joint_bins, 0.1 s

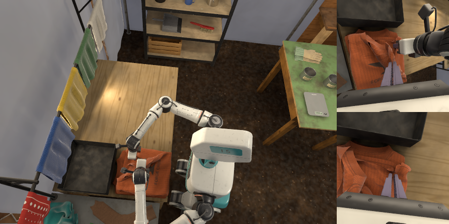R joints 92 14 -91 84 88 -88 -118, 495 -20 858, 7 1 -100, 14 -99 0, 8. L joints 99 45 -79 116 -77 76 82, 414 62 985, 13 -42 -90, 12 -89 43, 4. Torso joints 283. Base. Camera 267 355 2304, 4 -45 -89, -98 -20 6

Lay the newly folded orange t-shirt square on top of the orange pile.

128 127 128 128 128 128 128 11 128 128 128 128 128 128 128 1 128 128 128 128
